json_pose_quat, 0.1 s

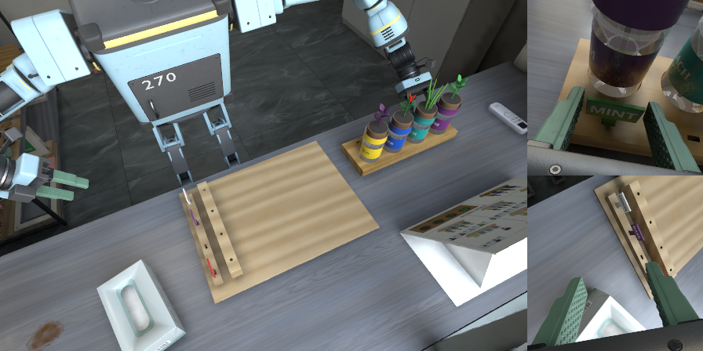R 367 -313 284, 0 58 -81, 25 79 56, 56. L 371 740 58, 85 -1 -53, -1 -100 -1, 56. Base. Camera 905 -45 841, -55 18 -81, 40 91 -7
{"right": {"position": [0.367, -0.313, 0.284], "rotation": [0.037, -0.120, -0.945, -0.303], "gripper": 0.056}, "left": {"position": [0.371, 0.740, 0.058], "rotation": [0.000, 0.875, -0.006, 0.484], "gripper": 0.056}, "base": [0.000, 0.000, 0.000]}

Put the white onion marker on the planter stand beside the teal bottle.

{"left": {"position": [0.354, 0.739, 0.070]}}
